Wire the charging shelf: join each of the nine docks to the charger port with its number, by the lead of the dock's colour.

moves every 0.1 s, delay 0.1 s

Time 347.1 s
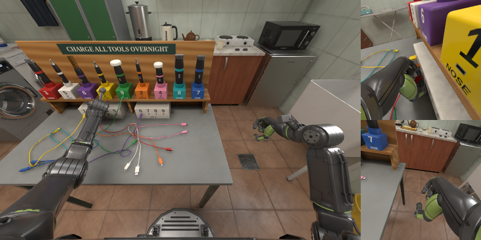C546 R581611336458589516528496596017t517525607i517569607m506544574r490540566l479539560e600615244 L372630386495587548600504502006t517467607i518439609m506454562r490456556l478458550e405601287 E500546

hold
hold
Lt502486492i503515491
Lt499500500i500501500
Lt500502500i500498500
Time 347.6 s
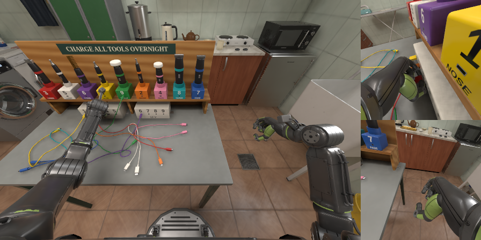C546 R581611336458589516528496596017t517525607i517569607m506544574r490540566l479539560e599615244 L372630386496588548600504502006t517467607i518439609m506454562r490456556l478458550e405601287 E500546

Lt500505500i499496500
Lt500509500i499490499m500501503r500501502l500501501
Lt500508500i499490499m500502507r500502506l501503503
Lt500503500i499491499m500502507r500501504l500502503
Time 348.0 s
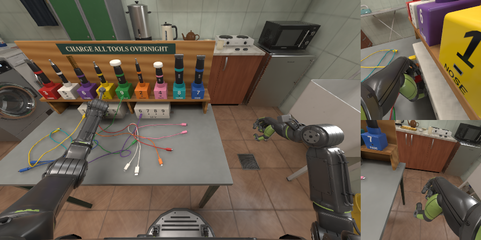C546 R581611336458589516528496596017t517525607i517569607m506544574r490540566l479539560e599615244 L373630386496587548600504502016t516476607i517434608m506456566r490458558l478459552e405601287 E500546

Li499493499m500501507r500503504l501502506
L496500498t501498500i499494500m500500505r500501504
Li499494501r500501504l500500503
Lm500500502l500500502
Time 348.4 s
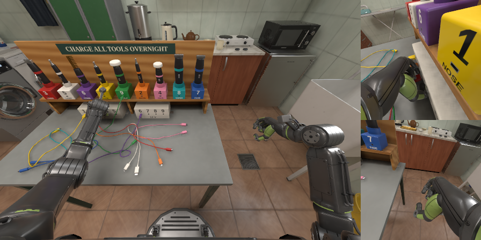C546 R581611335458589516528496596017t517525607i517569607m506544574r490540566l479539560e599615244 L373630386496587548600504501016t516475607i517432606m506457573r490459564l479461557e405601287 E500546

Lt501499499i499494502r500500502l500500502
L496501493
L495502484i499494502
L495503479i499495502
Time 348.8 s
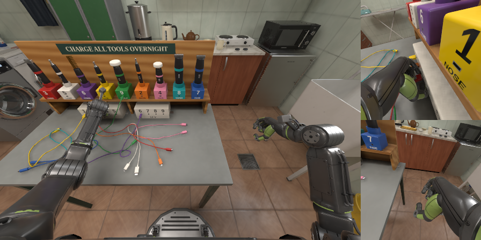C546 R581611335458589516528496596017t517525607i517569607m506544574r490540566l479539560e599615243 L373629384496587549600504501015t517474606i517431607m506457574r490459566l479461559e403602284 E500546

L495504481i499495502e489506484
L497504486t500490500i500510501
L499501494i501512500
Li502513499
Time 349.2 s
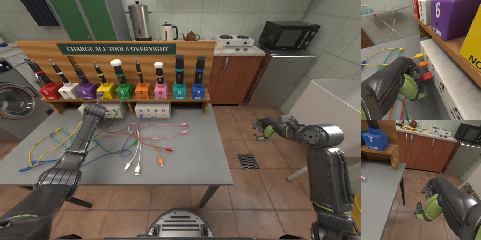C546 R582611335458589516528496596017t517525607i517569607m506544574r490540566l479539560e600615243 L373631378496587548600504502006t517467606i517436609m506457574r490459566l479461559e401605279 E500546

Lt501497498i501505496m500500499r500500499
Lt502488493i503512491m500500497r500500497l500500498
Lt504478486i505520485l501500497
L500499500t503480488i504517490m500500497r500500497
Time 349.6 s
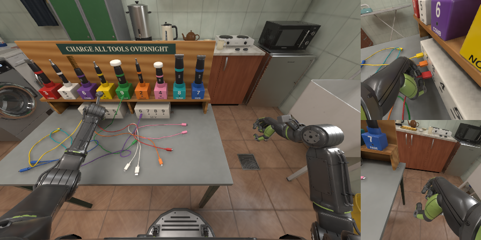C546 R581611335458589516528496596017t517525607i517569607m506544574r490540566l479539560e599615243 L372631378496588548600503502000t518464605i519442605m506457571r490459563l479461558e401605279 E500546

L499499501t502484491i502514493m500500497r500500497l501499497
L498498503t502483489i503516491m500500497
L499497504t503481488i504517490m500500497r500500497l500500498
L500496505i503518489m500500497r499500497l500500498
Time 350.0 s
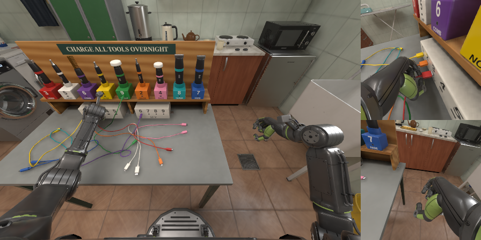C546 R581611336458589516528496596017t517525607i517569607m506544574r490540566l479539560e599615244 L372631379496588548600503502000t518463606i519442606m506457568r491459560l479460555e401604280 E500546

Lm500500497l500500498
Lt502482489i503516491m500500497r500499497l500499498
Lt502484490i503514492r500499498l500499498
Lt502486491i502513493m500499498
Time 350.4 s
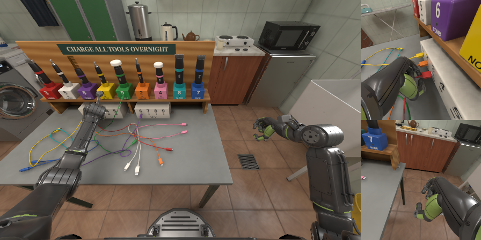C546 R581611336458589516528496596017t517525607i517569607m506544574r490540566l479539560e599615244 L372631379496588548600503502000t517463606i519442606m506457564r490459557l479459552e401604281 E500546

Lt502487492i502512494r500499499l500499499
L502496506t501488493i500511495m500499499
L506497508500500500500t501492496i498507498m500499499r500498499
L505498507500499500500t502494498i501505499
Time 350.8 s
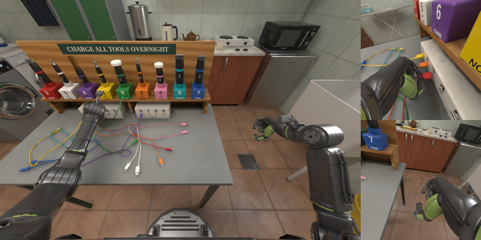C546 R582611336458589516528496596017t517525607i517569607m506544574r490540566l479539560e600615244 L372630379496588548600503503000t517460603i519445604m506455563r490458556l478458551e402604281 E500546

L504499507500499500500
L504500508t502496499i500504500
L504501508500500500500t502497499i500503500
Lt502499500i500502501
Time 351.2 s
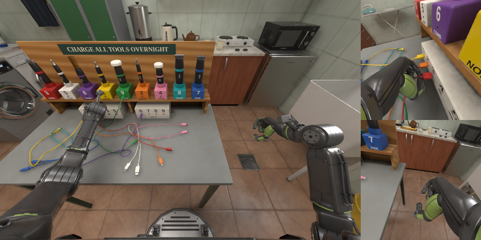C546 R581611336458589516528496596017t517525607i517569607m506544574r490540566l479539560e599615245 L372630380494588548600504505000t516460604i519444605m506455562r490457556l478458551e402604283 E500546

L504501508t502499500
Li500501501
Lt502499500m500500501
Lr499500501
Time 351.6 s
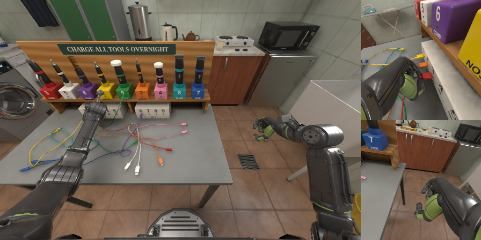C546 R581611336458589516528496596017t517525607i517569607m506544574r490540566l479539560e600615245 L372630380494588548600504505000t516460604i519444605m506455563r490457556l478458551e402604283 E500546

L504501508t502498500i500502501
L505502508500500500500
L506502507r500500499
L506500508501499500500t501499500
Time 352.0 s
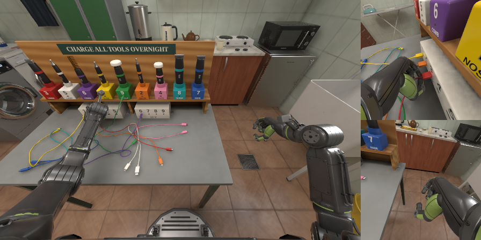C546 R582611336458589516528496596017t517525607i517569607m506544574r490540566l479539560e600615244 L373631380494588548600504506000t516461605i519443606m506455563r490457556l478458551e403604283 E500546

L507500508i500502501r501500500l500500501
L506500509500500499500t501500500m500501501r500501502
Li500502501m500501502l501501502
Lm500501503r500501502
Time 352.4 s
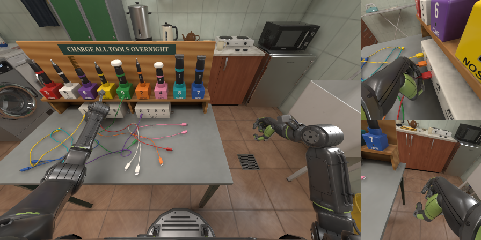C546 R582611336458589517528496596017t517525607i517569607m506544574r490540566l479539560e600615245 L373631381493588548600504508000t516460605i519442606m506456565r490458558l478459552e404604285 E500546

hold
Lm500500501
Li500503500
L505500508t502497499i501505499
L503500506t502493497i501508498m500500499r500500499
L502500503t503491495i502510496m500499498r500499498l500499499
L501499500
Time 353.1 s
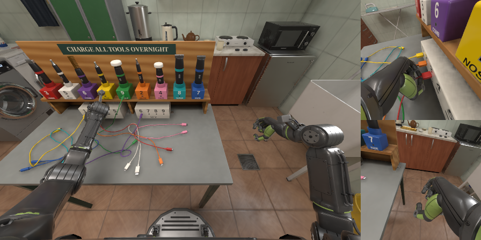C546 R582611336458589516528496596017t517525607i517569607m506544574r490540566l479539560e600615244 L373631380493588548600503508000t517459604i519443606m506456565r490458558l479459553e404604283 E500546

L501499499m500499498l500499499
L501499498r499499499l500500499
hold
Li501510496l500500499
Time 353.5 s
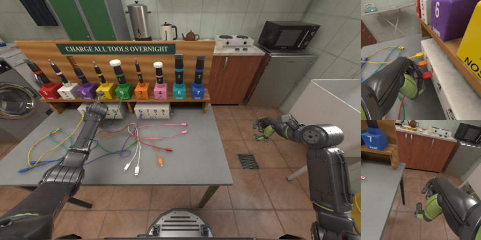C546 R582611335458589516528496596017t517525607i517569607m506544574r490540566l479539560e600615243 L373631379494588548600503507000t518460605i519444606m506455563r490457556l478458551e403604282 E500546

Lt501492496i501509496m500500499r500500499
hold
L501499498t501491495i501510495
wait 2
Li502509495m500500501
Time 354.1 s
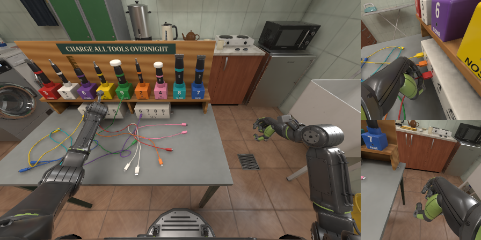C546 R582611335458589516528496596017t517525607i517569607m506544574r490540566l479539560e600615243 L373631379494588548600503507000t517460605i519444607m506455562r490457556l478458551e403604281 E500546

L502499498t501497498i501503498m500501504r500501502l500500502
Lt500506501i499495500m500501506r500502506l501502507
L502499498t500511502i499492501m500502508r500502509l501502505
L502494496t500511502i499492501m500500506
L502487492t500508501i499494501m500499504r500501505l500500502
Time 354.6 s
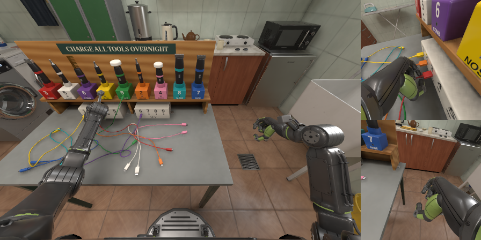C546 R581611335458589516528496596017t517525607i517569607m506544574r490540566l479539560e599615243 L374630378494588548600503507007t518469607i518437607m506457571r490459564l478460556e403604281 E500546

L500484486t500507501i499494500m500500504r500500502
L499483480t499504499r500500501
L499481472l500500502
L500479464
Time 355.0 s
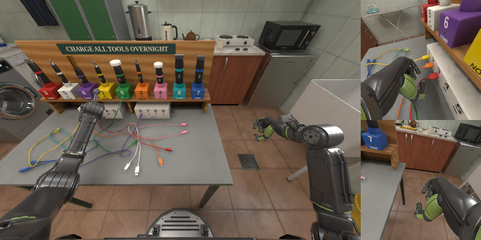C546 R581611335458589516528496596017t517525607i517569607m506544574r490540566l479539560e600615243 L374623370494587548600503507016t517475606i517431608m506457574r490460566l478460558e399606275 E500546

L503482459500501500500l501500501e481505470
L509488459500504500500
L523494471500510500500
L537498486499516500500l500501501
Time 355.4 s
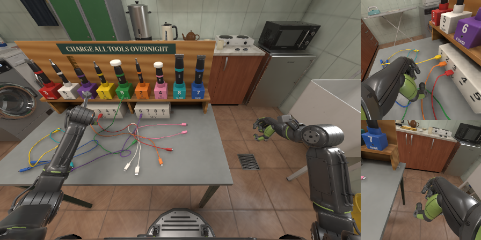C546 R582611336458589516528496596017t517525607i517569607m506544574r490540566l479539560e600615244 L379617355497587549600504500016t517475606i517431608m506457575r490460566l479460559e392609263 E500546

L544500496499519500500
L546501499500520500500e501503493
L545501500500519500500e500502495
L544500499500519500500
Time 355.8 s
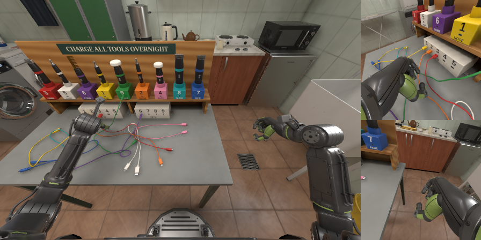C546 R581611336458589516528496596017t517525607i517569607m506544574r490540566l479539560e599615244 L399618353510588547596505471016t517475606i517431608m506457575r490460566l478461560e393611259 E500546

L544500499500519499500
L544500500500519499500
L544500501500519500500
L544500500500519500500e503501505
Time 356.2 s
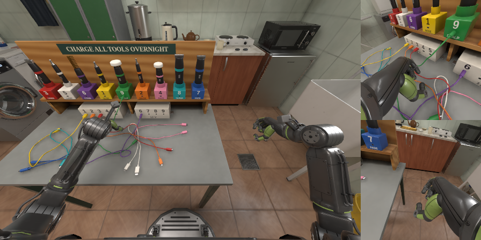C546 R581611336458589516528496596017t517525607i517569607m506544574r490540566l479539560e599615244 L419618354523588542583505445016t517475606i517431608m506457575r490460566l478461560e395613260 E500546

L544500500500519500500
L544500500500519500500
L544500500500520500500
L544500500500520500500
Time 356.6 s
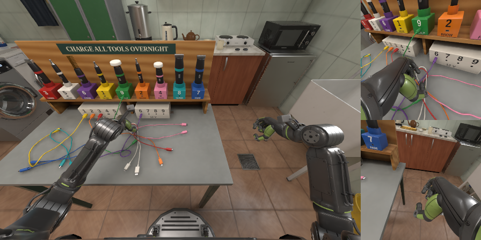C546 R581611336458589516528496596017t517525607i517569607m506544574r490540566l479539560e599615244 L439619353533588533564505423016t517475606i517431608m506457575r490460566l478461560e398613263 E500546

L544499501500519500500
L544500500500518500500e510499513
L544500500500519499500
L544500500500519499500
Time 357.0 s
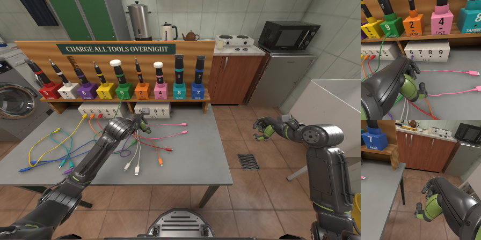C546 R581612336458589516528496596017t517525607i517569607m506544574r490540566l479539560e599615244 L459619354541588522539505408016t517475606i517431608m506457575r490460566l478461560e403614269 E500546

L544500500500519500500
L544499501501519500500
L544500503501519500500
L542500507500518500500
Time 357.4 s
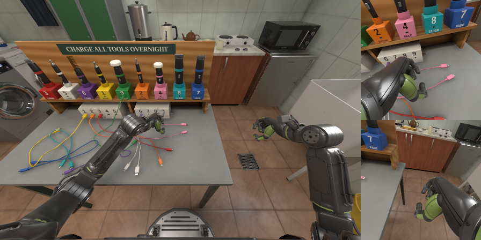C546 R581612336458589516528496596017t517525607i517569607m506544574r490540566l479539560e599615244 L479620354545589510511505401016t517475606i517431608m506457575r490460566l478461560e410613277 E500546

L534499522500515500500
L525500537500511500500
L515504543
L508509541
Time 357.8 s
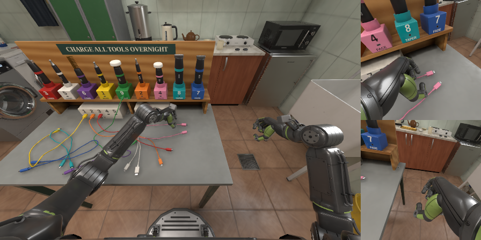C546 R581612335458589516528496596017t517525607i517569607m506544574r490540566l479539560e599615243 L492621368546589501494504400016t517475606i517431608m506457575r490460566l478461560e421608288 E500546

L505513527
L505514512501500500500
L503509502
L500503499
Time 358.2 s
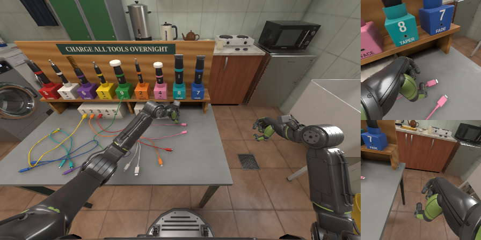C546 R581612335458589516528496596017t517525607i517569607m506544574r490540566l479539560e599615243 L494626375546589501493505400016t517475606i517431608m506457575r490460566l478461560e426606291 E500546

hold
hold
L499499500
hold
L502503498
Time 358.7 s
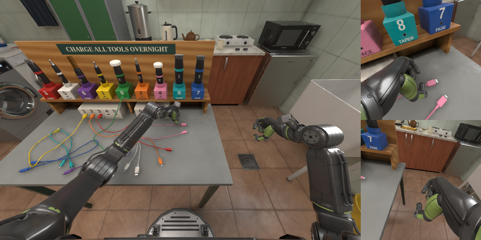C546 R581612335458589516528496596017t517525607i517569607m506544574r490540566l479539560e599615243 L494627375546589501493505400016t517475606i517431608m506457575r490460566l478461560e426607291 E500546

L508511497500499500500
L512517496499499499500
L513517496
L509515497
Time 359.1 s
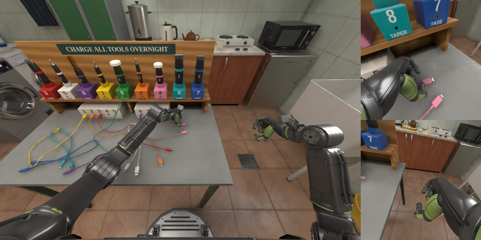C546 R581612335458589516528496596017t517525607i517569607m506544574r490540566l479539560e599615243 L499633374546589501494504400016t517475606i517431608m506457575r490460566l478461560e429609290 E500546

L505513497500500500500e503502499
L501511498
L499509499
L500507499
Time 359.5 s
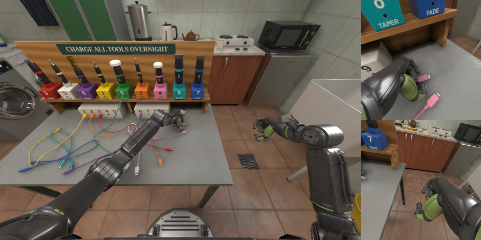C546 R581612335458589516528496596017t517525607i517569607m506544574r490540566l479539560e599615243 L501639374546589501494504400016t517475606i517431608m506457575r490460566l478461560e430610289 E500546

hold
L499501499t500501501
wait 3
L499501500t500496501i500505500
hold
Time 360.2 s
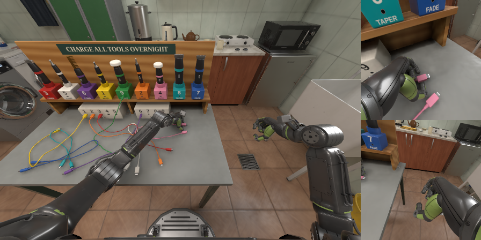C546 R581612336458589516528496596017t517525607i517569607m506544574r490540566l479539560e599615243 L501639374546589501494504400016t517475606i517431607m506457575r490460566l478461560e430610289 E500546

hold
Lt500497500i501505500
Li501505500
Li501505500
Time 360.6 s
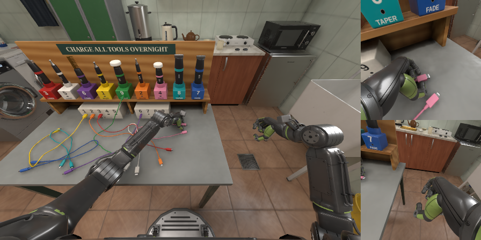C546 R581612336458589516528496596017t517525607i517569607m506544574r490540566l479539560e599615244 L501639374546589501494504400009t518471606i518437608m506457575r490460566l478461560e430610289 E500546

Lt499497500i500505500
Lt499497499i500504498m500500499l501500499
Lt500489495i502511493m500500497r500500497l501499498
Lt502481490i504518487l501500497
L498499499500500499500t502480489i505520486m500500497r500500497l501500497
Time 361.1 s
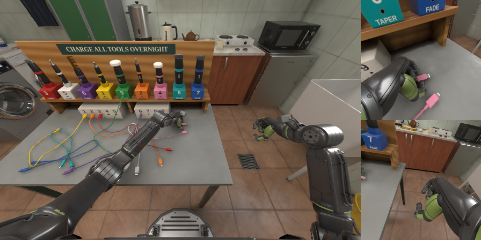C546 R581612336458589516528496596017t517525607i517569607m506544574r490540566l479539560e599615244 L501640374546589501494504400006t518469606i518440608m506457573r490459565l479461559e430610289 E500546

L498493499500500496500t502478487i505522485m500500497r500500497l501500497
L499486499500500493500t501479489i504521487m500500497r500500497
L499476499500500490500t500484491i504517490m500500497r500500497l500500498
L497470499499500488500t499488494i502513493m500500497r500500497l500500498
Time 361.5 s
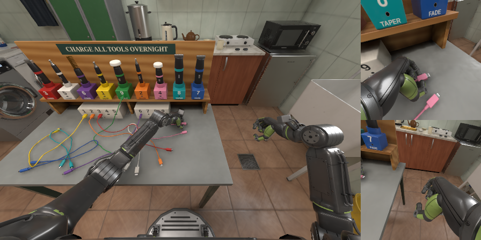C546 R581612335458589516528496596017t517525607i517569607m506544574r490540566l479539560e599615243 L501636374553585501495504400005t519468607i518440609m507457569r490460561l479461555e429610288 E500546

L491467496498503487500t499490494i502512493m500500497l500500498
L487468493499505486500m500500497r500499497l500499498
L490479495500504491500t500489494m500500497l500499498
hold
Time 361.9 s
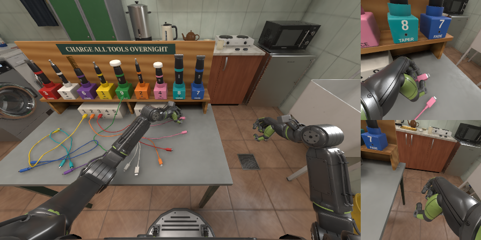C546 R581612335458589516528496596017t517525607i517569607m506544574r490540566l479539560e599615243 L498622372568574497491504400005t519468607i518440609m507457565r490459558l479460553e423610287 E500546

Lt499490494m500499498r500499499l500499499
L500499499
L498497498499501498500m500499499r499499499l500499499
L488490493498505493500r499499499
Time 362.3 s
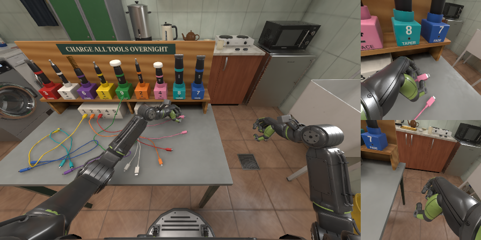C546 R581612335458589516528496596017t517525607i517569607m506544574r490540566l479539560e599615243 L498621372568573496490504401006t518468607i518440609m507456563r490458557l478459551e422609287 E500546

L477482488498510489500
L473476486497513487500t500489494i503513492
L473475486496513486500r500499500
L474475486495512486500t500486493i503515491
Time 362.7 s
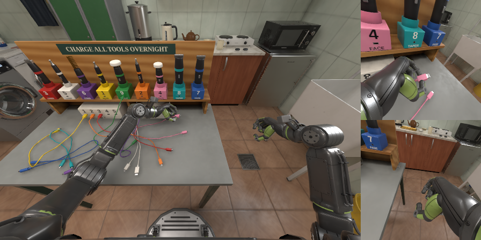C546 R581611335458589516528496596017t517525607i517569607m506544574r490540566l479539560e599615243 L489613367578560482476502403006t518468607i518440609m507455563r490458556l478459551e414608285 E500546

L473476486495512486500t501484491i503517489
L467475486495510486500t501482490i502519487
L461476486494506486500t502480488i502521485
L456480487495500488500t502478486i505522484
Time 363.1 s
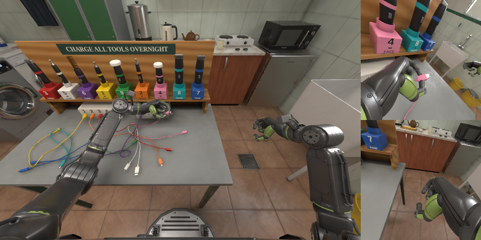C546 R581612335458589516528496596017t517525607i517569607m506544574r490540566l479539560e599615243 L476602360584541466461502408006t518468607i518440609m507455563r490457556l478459551e408607283 E500546

L452484488495493490500
L449486489496489491500
L449488491497487492500t503478486
L449489492498487493500
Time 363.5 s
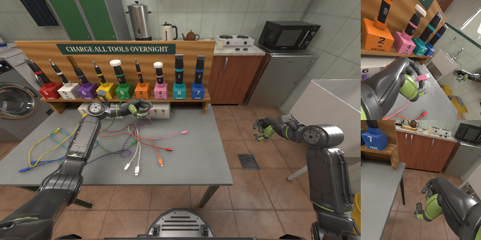C546 R581611335458589516528496596017t517525607i517569607m506544574r490540566l479539560e599615243 L455595356593526474473501404006t518468607i518440609m507455563r490457556l478459551e398609272 E500546

L450489491498486493500
L450489491498486492500t502482489i504519487m500499499r500500499l500499500
L451490491499486493500t501482489
L454494493500484496500t501480487i504520486e485500470
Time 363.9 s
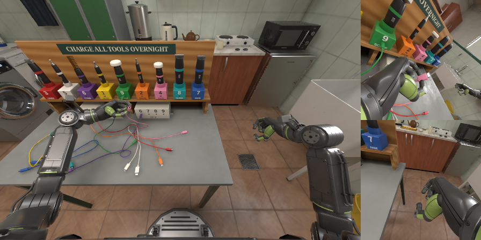C546 R582611336458589516528496596017t517525607i517569607m506544574r490540566l479539560e600615244 L433590353599515494494500400006t519468607i518440609m507455562r490457556l478458551e391609259 E500546

L459499494500482500500t501478485i505522484
L466504495500482503500t501479487i505521486
L473507496499482505500t500484490i503517489r500499499
L478509498498483507500t499488493i502513492m500500499l500500499
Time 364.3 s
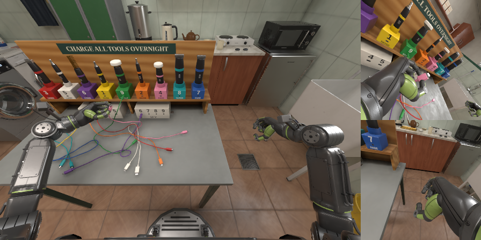C546 R582611336458589516528496596017t517525607i517569607m506544574r490540566l479539560e600615244 L416590352596516521521501402006t519468607i518440609m507454562r490457555l478458550e386609246 E500546

L480510499498483507500t499490494i502512493
L480510499497483507500m500500501l501500500
L481511498497483507500r500500501
L481510498497483507500
